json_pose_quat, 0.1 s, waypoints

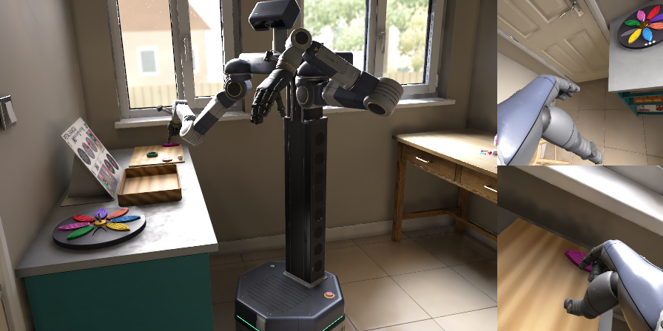R 108 -789 64, 26 -15 -96, -52 -85 -1, 35, tips 15 12 124, 15 81 125, 6 43 74, -10 40 66, -21 39 60. L 394 297 343, 0 0 -100, -100 0 0, 96, tips 15 12 123, 21 -106 124, 4 -106 125, -13 -107 122, -28 -104 102. Base. Camera 1234 1152 547, -63 -72 -28, -74 67 -4
{"right": {"position": [0.108, -0.789, 0.064], "rotation": [0.036, 0.952, -0.267, 0.145], "gripper": 0.035, "thumb": [0.015, 0.012, 0.124], "index": [0.015, 0.081, 0.125], "middle": [0.006, 0.043, 0.074], "ring": [-0.010, 0.040, 0.066], "little": [-0.021, 0.039, 0.060]}, "left": {"position": [0.394, 0.297, 0.343], "rotation": [0.001, 0.707, -0.707, 0.000], "gripper": 0.096, "thumb": [0.015, 0.012, 0.123], "index": [0.021, -0.106, 0.124], "middle": [0.004, -0.106, 0.125], "ring": [-0.013, -0.107, 0.122], "little": [-0.028, -0.104, 0.102]}, "base": [0.000, 0.000, 0.000]}

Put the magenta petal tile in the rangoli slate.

{"right": {"position": [0.066, -0.840, 0.054], "rotation": [0.042, 0.948, -0.284, 0.140], "thumb": [0.015, 0.011, 0.124], "middle": [0.006, 0.043, 0.073]}, "left": {"rotation": [0.000, 0.707, -0.707, 0.000]}}
